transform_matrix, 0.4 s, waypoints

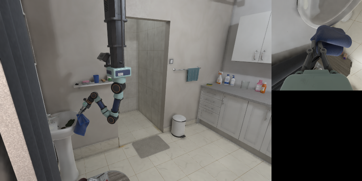R 261 316 1003, 18 64 -74, 17 -76 -62, 4. Base. Camera -1069 596 1630, 76 -57 -30, -60 -80 0
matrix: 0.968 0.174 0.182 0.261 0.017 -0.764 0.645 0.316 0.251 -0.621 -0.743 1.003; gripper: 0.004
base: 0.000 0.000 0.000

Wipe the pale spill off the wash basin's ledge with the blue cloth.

matrix: 0.967 0.177 0.181 0.261 0.019 -0.764 0.645 0.316 0.253 -0.621 -0.742 0.963; gripper: 0.000
